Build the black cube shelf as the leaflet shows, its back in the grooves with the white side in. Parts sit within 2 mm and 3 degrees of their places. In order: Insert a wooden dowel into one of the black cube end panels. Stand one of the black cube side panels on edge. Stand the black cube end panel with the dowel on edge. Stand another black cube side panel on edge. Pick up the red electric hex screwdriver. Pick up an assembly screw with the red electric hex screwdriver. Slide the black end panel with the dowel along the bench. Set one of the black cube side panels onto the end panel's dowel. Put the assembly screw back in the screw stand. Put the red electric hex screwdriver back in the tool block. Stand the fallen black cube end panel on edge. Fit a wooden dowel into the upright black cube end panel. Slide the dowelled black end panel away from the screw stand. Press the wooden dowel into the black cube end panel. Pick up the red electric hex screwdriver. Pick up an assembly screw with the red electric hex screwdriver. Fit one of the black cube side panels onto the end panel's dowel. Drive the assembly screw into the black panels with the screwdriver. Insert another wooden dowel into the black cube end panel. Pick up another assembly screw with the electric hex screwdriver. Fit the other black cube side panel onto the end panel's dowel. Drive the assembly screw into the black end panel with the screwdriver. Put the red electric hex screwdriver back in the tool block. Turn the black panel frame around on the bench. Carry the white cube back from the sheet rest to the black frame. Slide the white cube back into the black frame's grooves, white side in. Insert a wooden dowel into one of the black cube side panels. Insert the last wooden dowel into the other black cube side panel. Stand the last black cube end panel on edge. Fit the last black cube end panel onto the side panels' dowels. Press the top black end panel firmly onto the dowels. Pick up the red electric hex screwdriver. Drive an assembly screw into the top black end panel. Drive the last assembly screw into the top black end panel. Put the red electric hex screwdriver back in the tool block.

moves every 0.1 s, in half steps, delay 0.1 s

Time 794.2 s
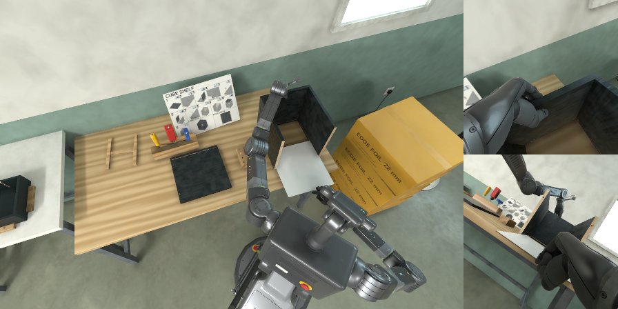C560 R608817374453567557464426557000t521544580i518548625m506543575r490540566l477539560e683793270 L571755495541590510521501402009t515464624i520441625m502441625r488443622l472444609e526754406

R485496550
R485498550i499501500
R485498550
R484498549
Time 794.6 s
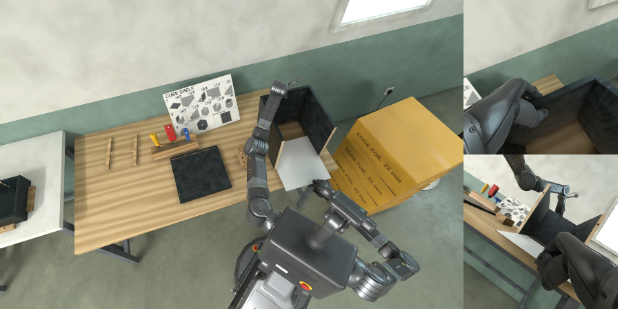C560 R604817385453567557463426557000t521544580i517547624m506543575r490540566l477539560e681793280 L571755495541590510521501402009t515464624i520441625m502441625r488443622l472444609e526754406

R485496550i499502501
R485496550i499503501
R485496550i499502501
R484496549i500499500
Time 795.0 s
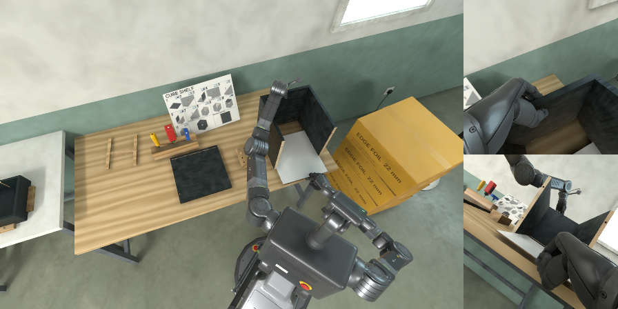C560 R601817396453567557463426557000t521544580i517548625m506543575r490540566l477539560e677793290 L571755495542590510521501402009t515464624i520441625m502441625r488443622l472444609e526754406

R485496550
R485496550i500499500 Lt506457474m502513494l500502500
R485496550i500501500
R485498547
